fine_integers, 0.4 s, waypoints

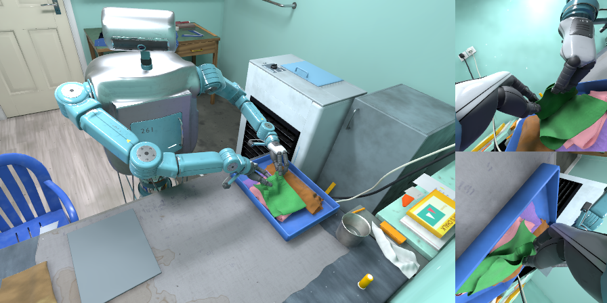R 465 322 77, 70 56 -44, -71 61 -36, 1, tips 13 38 126, 21 51 126, 2 56 128. L 448 399 88, 70 -20 -68, -67 13 -73, 0, tips 18 -39 125, 23 -52 126, 3 -44 124. Base. Camera 945 -253 814, -62 46 -64, 53 84 9
46453,32191,7678,-10443,17396,1638,63,1339,3765,12567,2084,5086,12558,171,5570,12835,44802,39914,8774,-15832,19655,-8982,0,1761,-3923,12491,2315,-5244,12635,302,-4433,12405,0,0,0

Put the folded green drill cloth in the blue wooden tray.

45881,32044,6343,-10784,17076,1477,49,1814,6655,11284,1956,3436,11793,459,4024,12061,43854,40203,7198,-15879,19647,-8924,0,1782,-6451,11383,1862,-3171,11649,459,-3873,12039,43,5,0
